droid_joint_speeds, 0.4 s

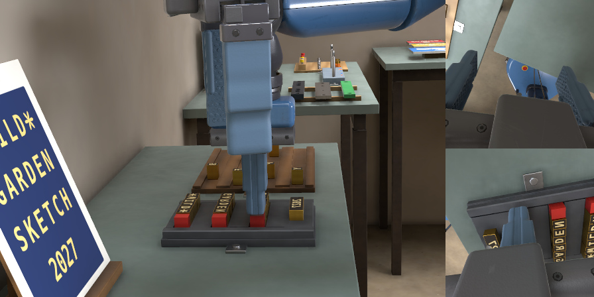R joints -23 13 76 0 -89 -52, 482 -44 872, 0 0 -100, 97 -26 0, 0. L joints 6 22 93 0 -114 -6, 550 265 1028, 0 0 -100, 0 -100 0, 94. Torso joints 815. Base. Camera 630 779 1125, -13 -97 -22, -99 14 -5

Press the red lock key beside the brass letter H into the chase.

[0.00, 0.01, -0.05, 0.00, 0.04, 0.00, 1.00, 0.00, 0.00, 0.00, 0.00, 0.00, 0.00, 0.00, 0.000, 0.000, 0.000, 0.000]
